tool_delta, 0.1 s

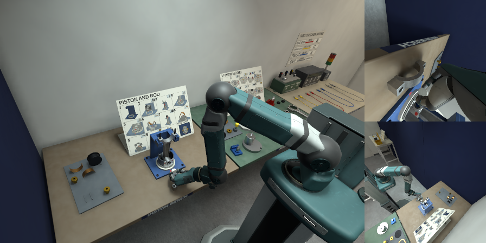R 45 809 645, -40 47 79, -84 15 -52, 11, tips 15 29 124, 15 64 125, 7 45 62. Base. Camera 856, 6 61 79, 99 -10 0

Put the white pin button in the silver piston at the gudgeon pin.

R493497517503495492489t502518494i503482494m500500500 B500500500
